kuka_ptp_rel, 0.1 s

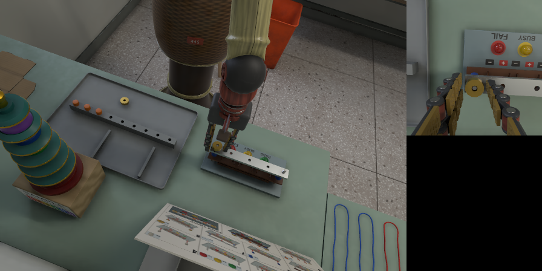R joints -9 32 35 78 0 34 -161, 636 99 109, -1 0 -100, 16 99 0, 36. Torso joints 340. Base. Camera 1016 -1 743, -53 8 -84, -6 99 13

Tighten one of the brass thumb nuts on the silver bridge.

GRIP(14.1)
